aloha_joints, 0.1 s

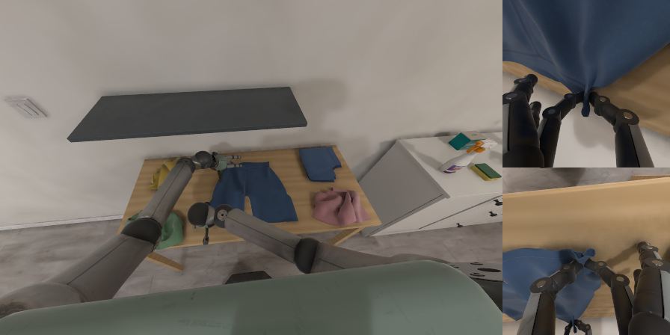R joints 19 -4 -60 84 -20 -89 -10, 425 135 23, 28 0 -96, 1 100 0, 0, tips 0 -15 145, 23 80 145, 0 4 146, -23 82 144. L joints 34 9 -26 59 -37 -41 -27, 719 66 43, 49 -34 -80, 7 93 -35, 0, tips 0 11 145, 23 -78 145, 0 -6 148, -23 -79 145. Torso joints 829. Base. Head -6 52. Camera 130 -6 768, 61 -7 -79, -10 -99 0
[0.591, 0.157, -0.455, 1.032, -0.648, -0.720, -0.479, 0.00, 0.000, 0.011, 0.145, 0.023, -0.078, 0.145, 0.000, -0.006, 0.148, -0.023, -0.079, 0.145, 0.337, -0.065, -1.054, 1.467, -0.342, -1.545, -0.168, 0.00, 0.000, -0.015, 0.145, 0.023, 0.080, 0.145, 0.000, 0.004, 0.146, -0.023, 0.082, 0.144, 0.829, 0.000, 0.000, 0.000, -0.105, 0.908]

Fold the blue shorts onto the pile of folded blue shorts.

[0.584, 0.157, -0.462, 1.068, -0.638, -0.747, -0.465, 0.00, 0.000, -0.016, 0.129, 0.023, -0.078, 0.145, 0.000, 0.035, 0.119, -0.023, -0.079, 0.145, 0.317, -0.036, -1.035, 1.552, -0.355, -1.566, -0.176, 0.00, 0.000, 0.008, 0.134, 0.023, 0.079, 0.145, 0.000, -0.026, 0.126, -0.023, 0.082, 0.144, 0.829, 0.000, 0.000, 0.000, -0.103, 0.906]
